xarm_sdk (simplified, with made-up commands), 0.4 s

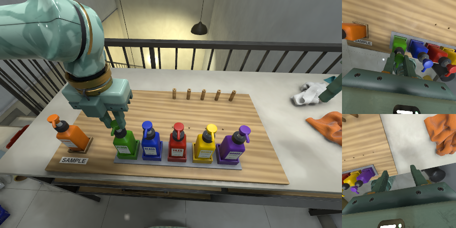R 445 -396 238, 0 0 -100, -4 -100 0, 60. L 388 150 183, 0 0 -100, -3 -100 0, 23. Base. Head 2 50. Camera 188 3 464, 64 2 -77, 4 -100 0
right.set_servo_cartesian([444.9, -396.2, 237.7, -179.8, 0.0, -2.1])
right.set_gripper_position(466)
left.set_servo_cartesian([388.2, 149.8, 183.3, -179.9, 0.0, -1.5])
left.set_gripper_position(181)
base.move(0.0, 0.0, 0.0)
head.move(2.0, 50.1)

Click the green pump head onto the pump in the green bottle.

right.set_servo_cartesian([445.1, -396.4, 237.3, -179.8, 0.0, -2.1])
left.set_servo_cartesian([388.4, 149.8, 182.4, -179.9, 0.0, -1.5])
left.set_gripper_position(320)
base.move(0.1, -0.2, 0.0)
